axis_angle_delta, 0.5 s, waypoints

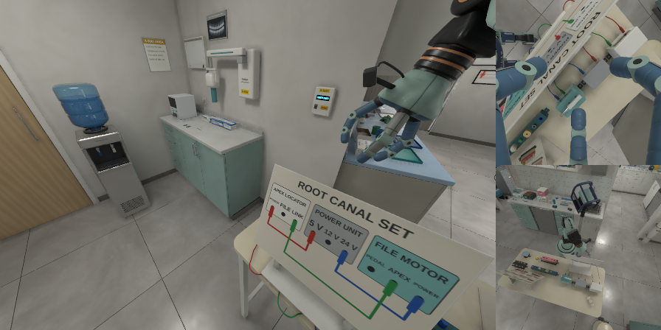R 397 -2 1365, 7 34 -94, 89 -44 -9, 69, tips 0 -43 146, 37 21 145, -37 21 145. Base. Camera 64 217 1521, 85 7 -52, 8 -100 0

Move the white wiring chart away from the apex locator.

done
